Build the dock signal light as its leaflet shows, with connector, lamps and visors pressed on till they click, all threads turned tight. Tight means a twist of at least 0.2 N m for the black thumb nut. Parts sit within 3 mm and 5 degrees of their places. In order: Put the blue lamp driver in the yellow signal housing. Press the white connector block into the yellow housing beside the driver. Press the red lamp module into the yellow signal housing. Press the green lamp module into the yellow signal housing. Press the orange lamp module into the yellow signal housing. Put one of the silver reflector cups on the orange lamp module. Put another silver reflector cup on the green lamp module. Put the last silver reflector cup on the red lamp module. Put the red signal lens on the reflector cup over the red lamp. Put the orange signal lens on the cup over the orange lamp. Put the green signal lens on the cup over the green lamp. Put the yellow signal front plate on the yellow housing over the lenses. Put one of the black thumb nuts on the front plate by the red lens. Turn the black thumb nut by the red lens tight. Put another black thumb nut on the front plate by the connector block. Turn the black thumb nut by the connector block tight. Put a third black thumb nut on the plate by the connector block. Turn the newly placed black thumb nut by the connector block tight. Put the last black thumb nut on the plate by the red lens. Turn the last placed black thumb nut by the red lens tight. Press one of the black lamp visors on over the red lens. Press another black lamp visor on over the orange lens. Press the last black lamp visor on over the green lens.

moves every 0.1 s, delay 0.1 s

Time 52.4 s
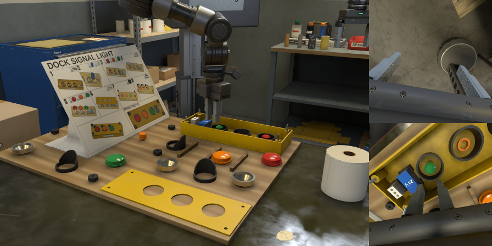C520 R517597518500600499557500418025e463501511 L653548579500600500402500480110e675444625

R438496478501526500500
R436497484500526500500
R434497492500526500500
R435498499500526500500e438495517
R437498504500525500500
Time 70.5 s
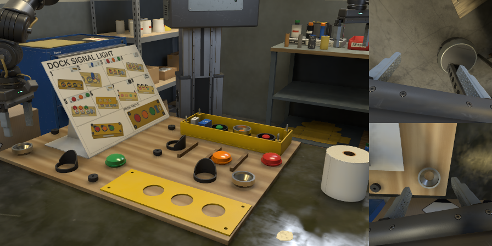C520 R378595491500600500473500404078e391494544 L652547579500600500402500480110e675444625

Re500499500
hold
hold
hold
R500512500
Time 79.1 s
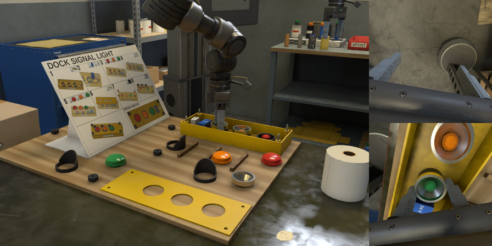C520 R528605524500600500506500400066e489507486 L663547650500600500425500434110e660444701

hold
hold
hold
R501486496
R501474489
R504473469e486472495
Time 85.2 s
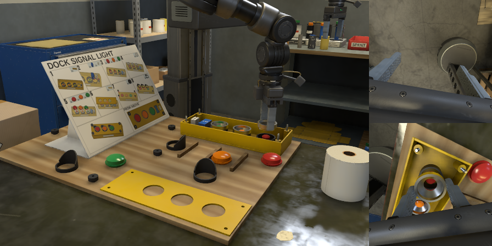C520 R562596503500600500508500400057e511499488 L663547650500600500425500434110e660444701

R499514499
R499517499
R499514499
R500512500
R500511500
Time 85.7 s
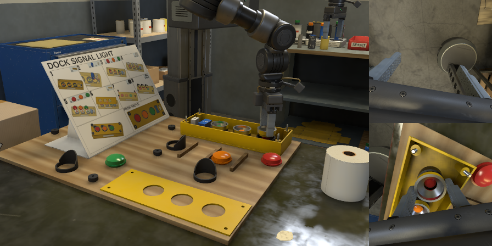C520 R562602503500600500508500400057e511504489 L663547650500600500425500434110e660444701

R500507500
hold
hold
hold
R500500500500500500510
R500500500500500500508
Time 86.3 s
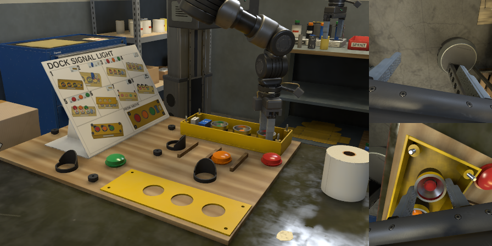C520 R562605503500600500508500400057e511505489 L663547650500600500425500434110e660444701

hold
hold
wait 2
R500484500
R500469496500499500500
R499462478500493500500
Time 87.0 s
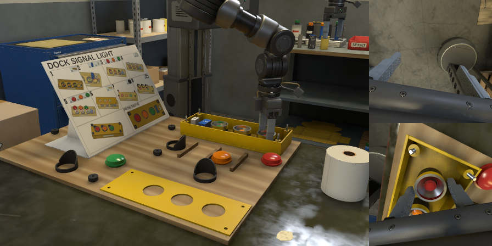C520 R562601503500600500508500400065e510501488 L663547650500600500425500434110e660444701

R497471459500487500505
R496487442500481500500e492481496
R496501436500479500500
R496508444500482500500
R498507459500487500500
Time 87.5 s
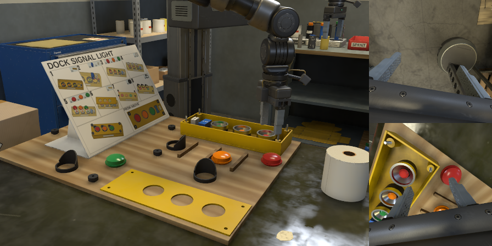C520 R560593481500600500532500405070e508494487 L663547650500600500425500434110e660444701

R499504478499492500500
hold
hold
hold
hold
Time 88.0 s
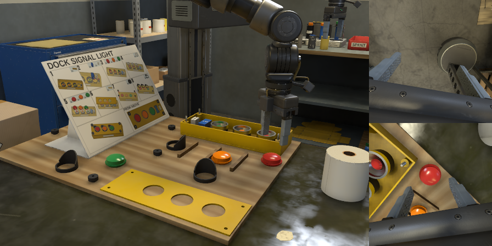C520 R560594473500600500541500409070e509495487 L663547650500600500425500434110e660444701

R500512500
R499523500
R499532501
R499531500
R499526500
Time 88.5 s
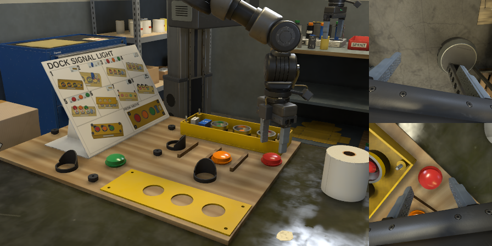C520 R560603473500600500541500409070e511502489 L663547650500600500425500434110e660444701

R499518500
R500509500
R500503500
hold
R500500501500500500476
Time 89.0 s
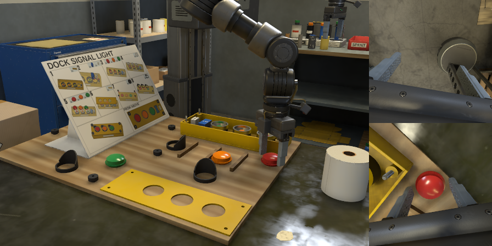C520 R560610473500600500541500409070e512505490 L663547650500600500425500434110e660444701

hold
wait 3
R500500500500500500495
hold
hold
R499484501
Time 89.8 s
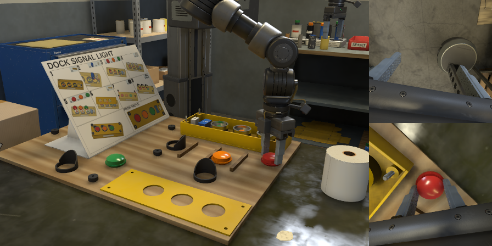C520 R560610473500600500541500409048e512505490 L663547650500600500425500434110e660444701

R496469506e490476492
R489461523
R482467543
R492475559501500500500
R507484563
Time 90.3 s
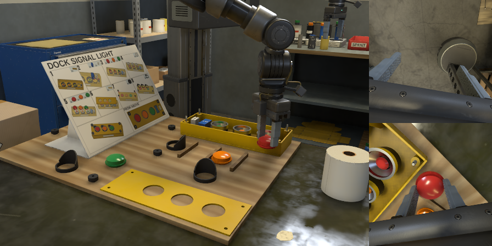C520 R555596483500600499541499409048e503495486 L663547650500600500425500434110e660444701

R519490554
R520494538
R514497520
hold
hold
